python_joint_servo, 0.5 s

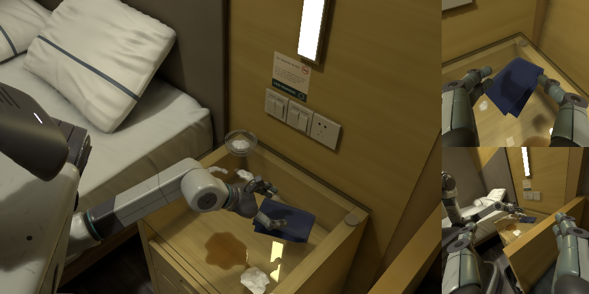R joints 48 29 -16 104 119 -80 42, 598 -65 315, -18 98 -7, 97 17 -18, 126, tips 0 -75 146, 12 74 147, -12 74 147. L joints -7 2 33 127 -157 49 -106, 531 457 93, 77 28 -57, 26 -96 -12, 76, tips 0 47 145, 12 -46 146, -12 -46 146. Torso joints 95. Camera 410 -212 904, -2 74 -67, 100 1 -1
right.servo_j([0.841, 0.510, -0.284, 1.818, 2.071, -1.400, 0.732])
right.gripper.move(0.126)
right.move_thumb(0.000, -0.075, 0.146)
right.move_index(0.012, 0.074, 0.147)
right.move_middle(-0.012, 0.074, 0.147)
left.servo_j([-0.124, 0.028, 0.579, 2.224, -2.748, 0.858, -1.847])
left.gripper.move(0.076)
left.move_thumb(0.000, 0.047, 0.145)
left.move_index(0.012, -0.046, 0.146)
left.move_middle(-0.012, -0.046, 0.146)
torso.move(0.095)

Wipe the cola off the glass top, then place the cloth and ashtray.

right.servo_j([0.840, 0.510, -0.284, 1.817, 2.071, -1.400, 0.731])
left.servo_j([-0.035, 0.042, 0.542, 2.089, -2.789, 0.806, -1.863])
left.gripper.move(0.063)
left.move_thumb(0.000, 0.046, 0.145)
left.move_index(0.012, -0.037, 0.146)
left.move_middle(-0.012, -0.036, 0.146)
